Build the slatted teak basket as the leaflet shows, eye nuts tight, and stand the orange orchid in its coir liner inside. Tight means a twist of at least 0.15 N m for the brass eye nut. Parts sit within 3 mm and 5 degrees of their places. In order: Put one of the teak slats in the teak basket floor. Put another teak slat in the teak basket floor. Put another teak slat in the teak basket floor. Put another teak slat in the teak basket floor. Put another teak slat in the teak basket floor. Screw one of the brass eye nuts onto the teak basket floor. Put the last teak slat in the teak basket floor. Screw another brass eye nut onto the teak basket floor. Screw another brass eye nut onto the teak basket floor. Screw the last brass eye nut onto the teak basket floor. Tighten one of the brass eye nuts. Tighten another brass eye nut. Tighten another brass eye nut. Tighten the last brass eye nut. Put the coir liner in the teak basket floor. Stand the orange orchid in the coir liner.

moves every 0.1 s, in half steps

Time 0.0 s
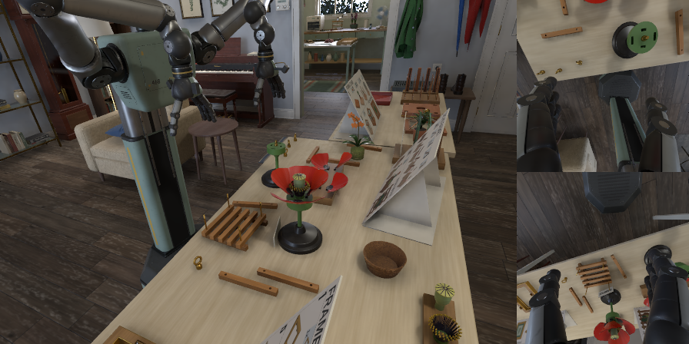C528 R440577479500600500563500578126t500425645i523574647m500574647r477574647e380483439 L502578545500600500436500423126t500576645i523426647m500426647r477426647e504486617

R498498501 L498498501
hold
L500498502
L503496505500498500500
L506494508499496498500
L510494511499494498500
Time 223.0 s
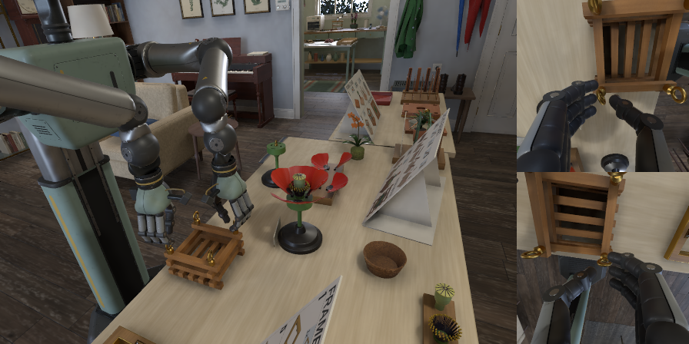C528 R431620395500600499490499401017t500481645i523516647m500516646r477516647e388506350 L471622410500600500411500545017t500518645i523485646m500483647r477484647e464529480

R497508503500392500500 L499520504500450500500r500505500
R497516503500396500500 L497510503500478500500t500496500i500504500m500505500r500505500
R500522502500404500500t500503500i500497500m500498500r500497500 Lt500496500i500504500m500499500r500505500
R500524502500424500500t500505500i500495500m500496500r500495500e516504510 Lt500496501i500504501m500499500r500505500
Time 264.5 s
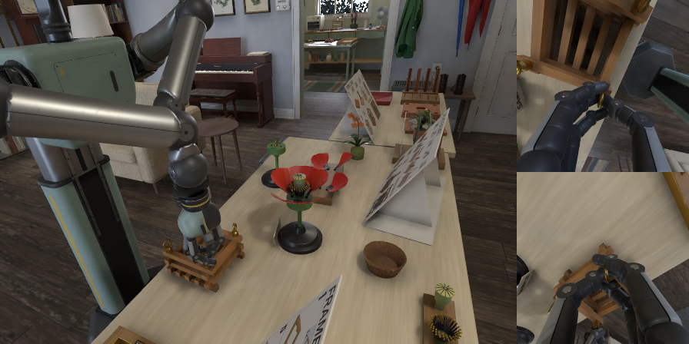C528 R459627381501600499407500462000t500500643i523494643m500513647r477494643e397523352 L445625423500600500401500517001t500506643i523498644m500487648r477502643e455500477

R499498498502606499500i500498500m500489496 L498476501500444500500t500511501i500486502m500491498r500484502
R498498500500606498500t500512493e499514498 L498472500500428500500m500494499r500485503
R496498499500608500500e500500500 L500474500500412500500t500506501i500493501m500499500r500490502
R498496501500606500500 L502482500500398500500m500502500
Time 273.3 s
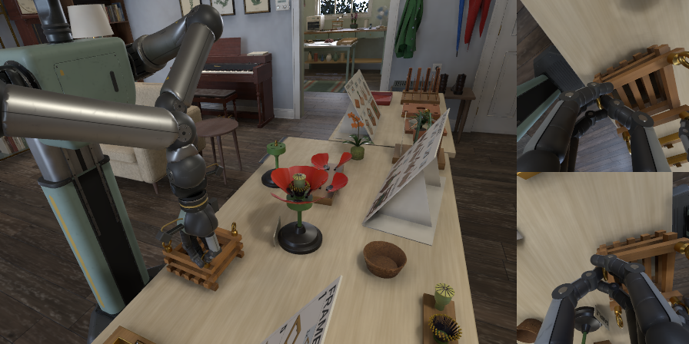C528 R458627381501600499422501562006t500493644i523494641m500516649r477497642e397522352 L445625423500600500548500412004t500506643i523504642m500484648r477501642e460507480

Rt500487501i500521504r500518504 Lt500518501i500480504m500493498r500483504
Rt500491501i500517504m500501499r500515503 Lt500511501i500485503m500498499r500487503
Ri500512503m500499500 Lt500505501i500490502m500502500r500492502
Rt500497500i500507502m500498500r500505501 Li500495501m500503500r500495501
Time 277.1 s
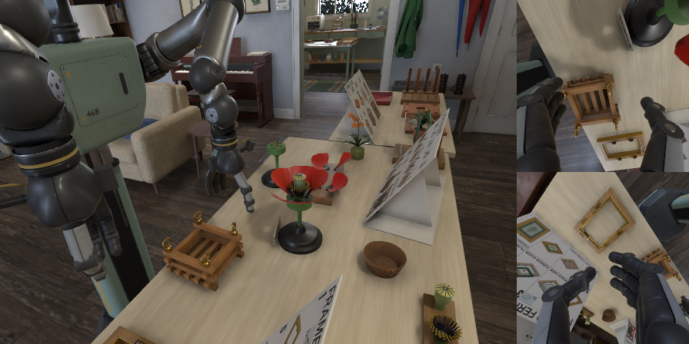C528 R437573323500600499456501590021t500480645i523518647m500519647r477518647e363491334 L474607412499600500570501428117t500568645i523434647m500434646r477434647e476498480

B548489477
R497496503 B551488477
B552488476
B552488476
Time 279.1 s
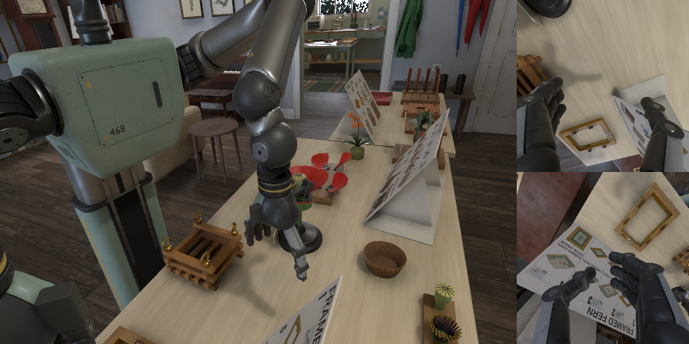C528 R450573280500600499470501595021t500480645i523518647m500519647r477518647e378491300 L500606362499600500558501419117t500568645i523434647m500434646r477434647e514497426

L533504516500484500500
L563510527500470500500
L585514539500458500500
L604516547500448500500
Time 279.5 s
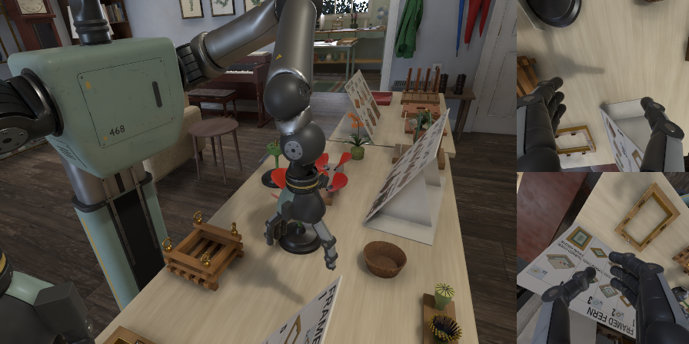C528 R450573279500600499470501595021t500480645i523518647m500519647r477518647e378491300 L512608367499600500573501432117t500568645i523434647m500434646r477434647e519500433

L612518549500444500500
L612516547500446500500
L612518549500446500500e533544545
L612518549500446500500
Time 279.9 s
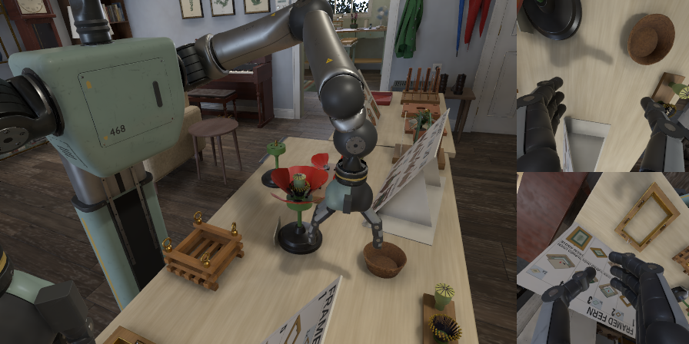C528 R450573280500600499470501595021t500480645i523518647m500519647r477518647e377491300 L540613378498600500596502473117t500568645i523434647m500434646r477434647e527507444

L612522549500446498500e522548528
L608526546500446498500e518552519
L600534544500450500500
L578544537500462500500
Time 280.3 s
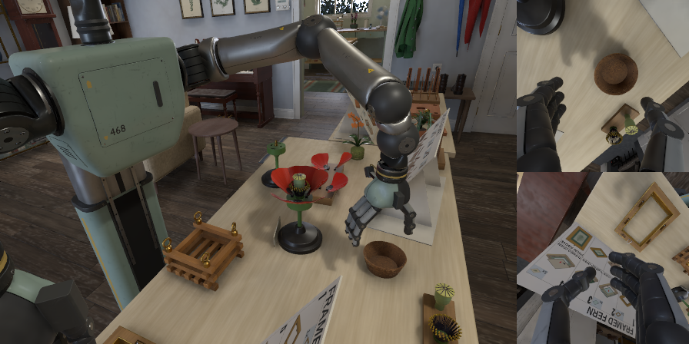C528 R450573280500600499470502595021t500480645i523518647m500519647r477518647e377491300 L563620387497600499599503511117t500568645i523434647m500434646r477434647e531518449

L546550523500476498500
L520542511
L505530503499496498500
L498514501
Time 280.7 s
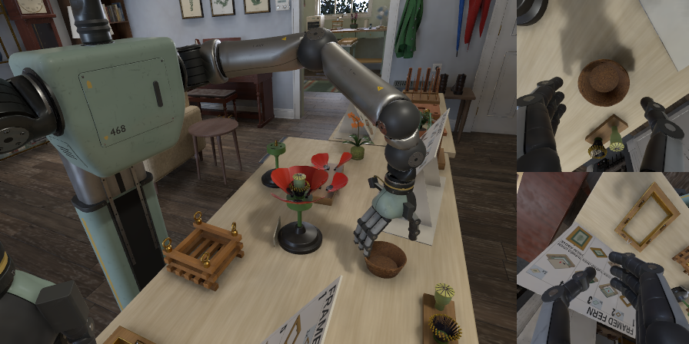C528 R450573280500600499470501595021t500480645i523518647m500519647r477518647e377491300 L567628389498600499598502519117t500568645i523434647m500434646r477434647e531525448

hold
hold
hold
L500504502
L500512502
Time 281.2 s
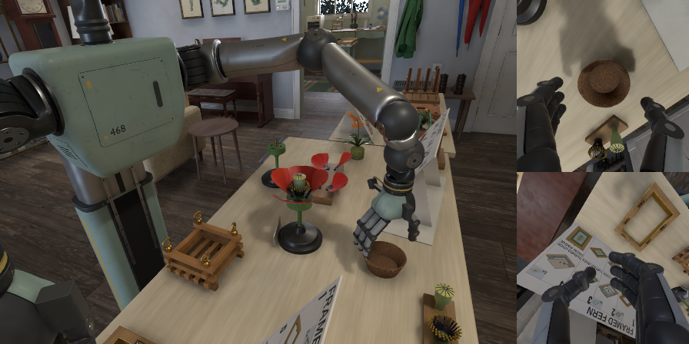C528 R450573280500600499470501595021t500480645i523518647m500519647r477518647e377491300 L567629389498600499598502519117t500568645i523434647m500434646r477434647e532525448

L499524504
L499534506500502500500
L497538505
L497530503t500498500m500503500r500501500
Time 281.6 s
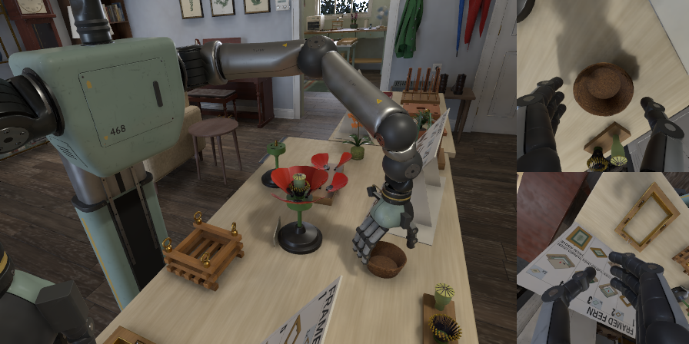C528 R450573280500600499470501595021t500480645i523518647m500519647r477518647e377491300 L567636390498600499598502518117t500568645i523434647m500434646r477434647e531530447

L497522503t500494500i500504499m500506500r500505500
L499512504t500491500i500507499m500509500r500508500
Lt500489500i500510500m500510500r500510500
Lt500491500i500511500m500511500r500511500
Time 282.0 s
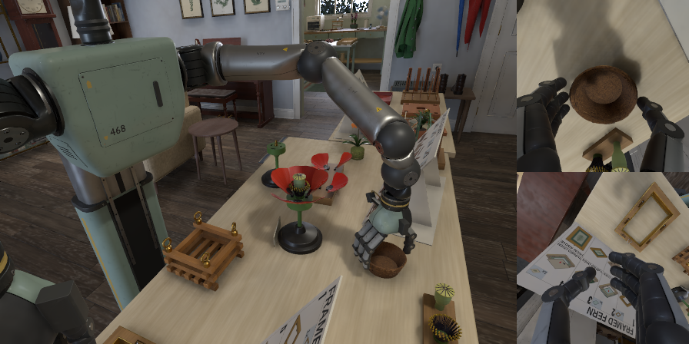C528 R450573280500600499470501595021t500480645i523518647m500519647r477518647e377491300 L567639390498600499598502518101t500560645i523441646m500442646r477441647e531532446

Lt500493500i500511500m500512500r500511500
Lt500505500i500499500m500502501r500499500
Lt500501501i500498500m500502501r500498500
Lt500496502i500499501m500503501r500498500
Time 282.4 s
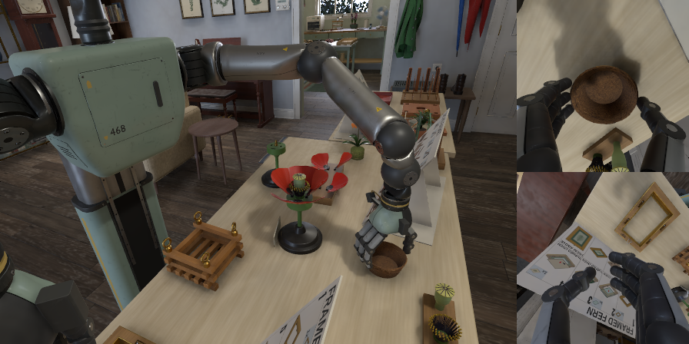C528 R450573280500600499470501595021t500480645i523518647m500519647r477518647e377491300 L567639390498600499598502518099t500561645i523447647m500444646r477448647e531532446

Lt500492501i500503500m500505500r500502500
Lt500493501
Lt500490500i500506500m500510500r500506500
Lm500512500
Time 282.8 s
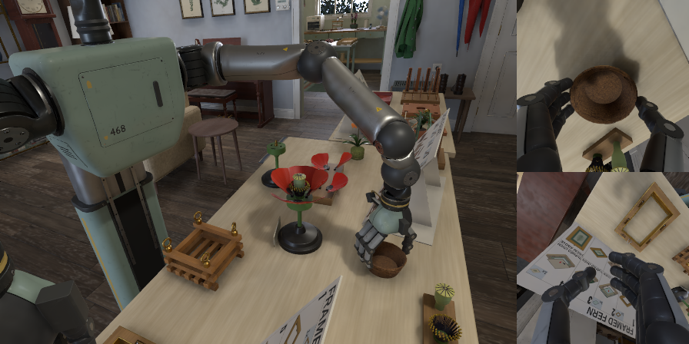C528 R450573280500600499470501595021t500480645i523518647m500519647r477518647e377491300 L567639390498600499598502518097t500559646i523448647m500444646r477449647e531532446

Li500505500m500512501r500505500
Lt500491501r500503500
Lt500490501
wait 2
L498484501
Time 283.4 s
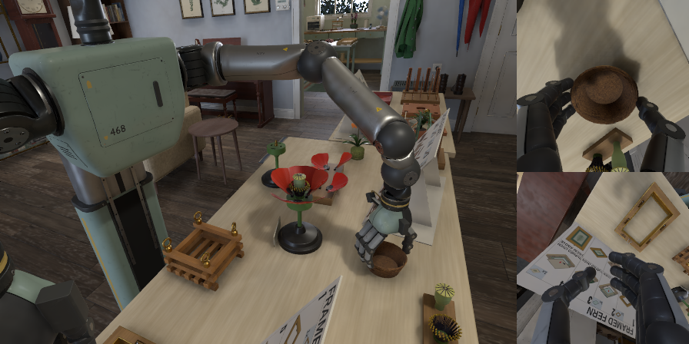C528 R450573280500600499470501595021t500480645i523518647m500519647r477518647e377491300 L567639390498600499598502518096t500559645i523450647m500446646r477451647e531532446

L496464501
L479440493500506500500
L455420483500512500500
L428420473500518500500
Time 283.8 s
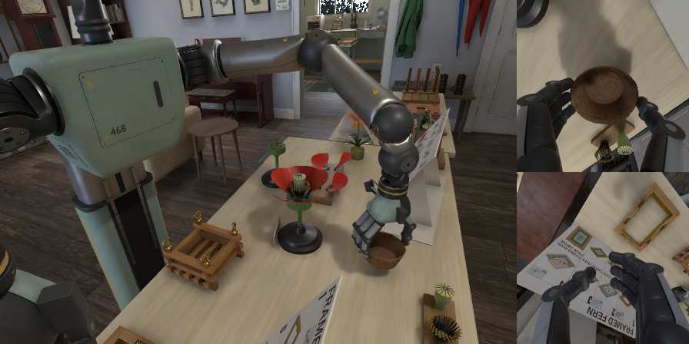C528 R450573280500600499470501595021t500480645i523518647m500519647r477518647e377491300 L564630388498600499599502515096t500559645i523450647m500446646r477451647e532524449

L409430468500524500500
L396440463500526500500
L394446462502526500500
L389456465501526502500
